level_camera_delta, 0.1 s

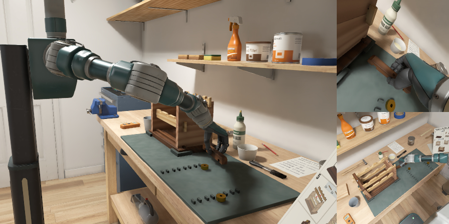R 189 388 1077, 0 100 0, 91 0 42, 17, tips 16 29 124, 21 62 125, 4 60 126, -13 59 122, -27 58 109. Base. Camera 448, 0 21 98, 100 -1 0

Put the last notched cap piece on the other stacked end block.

R498462502499485500485t500512496i500493498m500495498r500499499l500501500 B500500500
